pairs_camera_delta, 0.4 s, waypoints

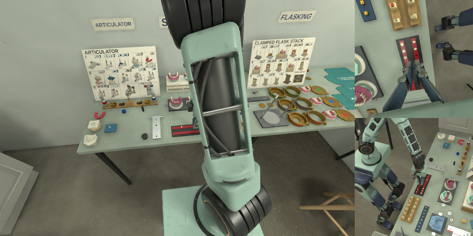R 93 33 751, -1 61 80, 18 78 -60, 7. Base. Camera 674, 0 -61 -79

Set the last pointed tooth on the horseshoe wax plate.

position x=-44 y=-104 z=+43 rotation rx=-0.1 ry=-16.0 rz=-21.0 grip=+1 | base forward=+0 left=+0 turn_left=+0.0
